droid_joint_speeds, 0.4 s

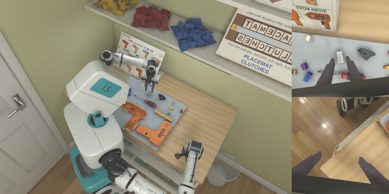R joints 84 65 -84 106 88 -91 -114, 439 -331 87, 0 0 -100, 42 91 0, 128. L joints 101 39 -112 75 -78 78 -107, 558 282 78, 0 0 -100, 65 -76 0, 38. Torso joints 371. Base. Camera -38 -570 1342, 34 51 -79, 86 -51 4

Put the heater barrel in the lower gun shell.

[0.00, 0.00, 0.00, 0.00, 0.00, 0.00, 0.00, 0.00, -0.13, -0.02, -0.02, -0.04, -0.06, -0.12, -0.01, 0.70, 0.000, 0.000, 0.000, 0.000]
